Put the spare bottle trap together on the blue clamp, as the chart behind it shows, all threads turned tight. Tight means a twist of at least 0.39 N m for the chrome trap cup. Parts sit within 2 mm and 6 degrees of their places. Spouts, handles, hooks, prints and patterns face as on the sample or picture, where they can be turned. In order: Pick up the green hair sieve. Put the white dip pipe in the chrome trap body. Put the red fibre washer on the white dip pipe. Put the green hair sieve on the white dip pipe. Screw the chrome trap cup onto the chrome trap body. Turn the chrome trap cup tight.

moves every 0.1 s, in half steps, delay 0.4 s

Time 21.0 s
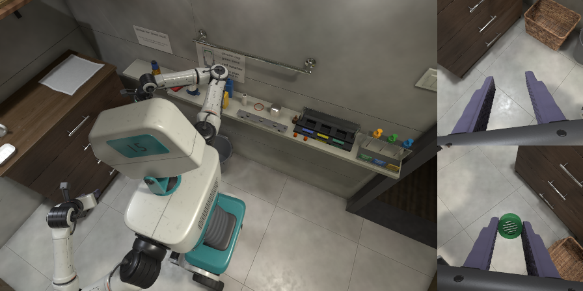C557 R382726429448585487476500597036e487685460 L350731345480579558594500533048e363724247

B516499455
B517499450
R501500501 B519499445
B520499441
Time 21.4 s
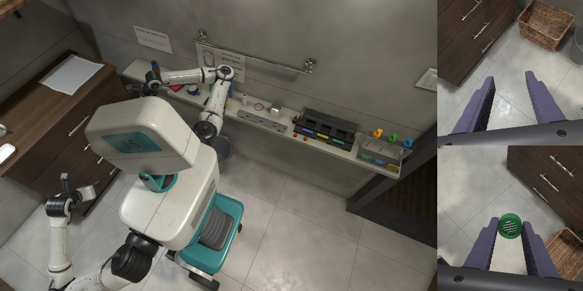C557 R387726438448585492485500599036e496685458 L349731357485579560597500523048e351724260

B522499437
B523499433
B525498429
L501500501 B526498425
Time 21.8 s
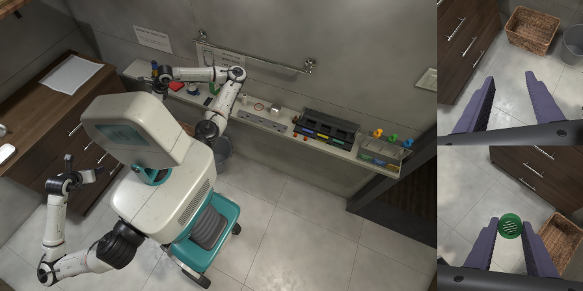C557 R402726453447585502503500600036e511685454 L349731382497579562600500505048e335724283

R501502501 B526498423
B527498421
B528498419
B528498418
